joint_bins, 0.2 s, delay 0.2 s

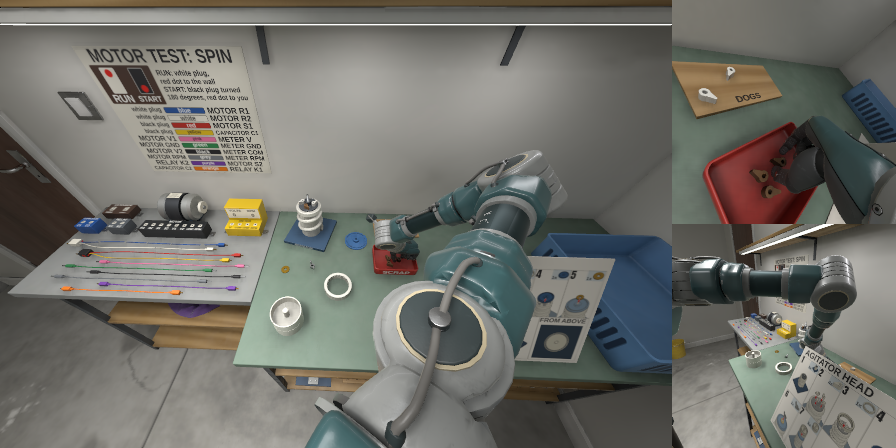R joints 78 99 -129 101 46 -66 144, 191 -608 21, 0 -1 -100, -44 -90 1, 10, tips 15 29 124, 15 65 126, 7 44 70, -10 41 62, -22 41 57. Torso joints 769. Base. Head -55 45. Camera 97 -73 693, 40 -58 -71, -82 -57 0

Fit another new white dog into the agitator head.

130 141 142 138 129 116 115 26 128 128 128 128 128 127 128 128 129 128 128 129 128 128 128 128 128 128 128 128 128
